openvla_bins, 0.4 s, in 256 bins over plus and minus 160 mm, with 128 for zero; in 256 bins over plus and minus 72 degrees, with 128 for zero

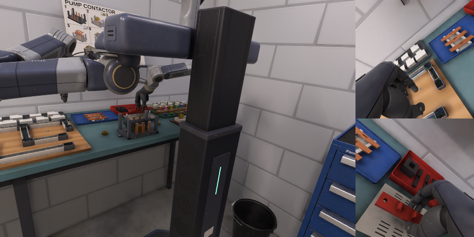R -210 -59 1129, -10 95 31, -63 -30 72, 21, tips 14 28 124, 24 63 126, 6 64 125, -10 41 57, -21 40 52. L -450 -83 781, -10 94 31, 64 30 -71, 11, tips 15 -28 124, 15 -66 126, 7 -43 74, -10 -40 66, -22 -39 60. Base. Camera 390, 9 -95 -31

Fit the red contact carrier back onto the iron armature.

136 116 72 128 127 127 15 128 127 129 128 128 128 128 128 128 128 128 128 128 129 127 128 128 128 128 128 128 30 128 128 128 128 128 128 128 128 128 128 128 128 128 128 128 128 128 128
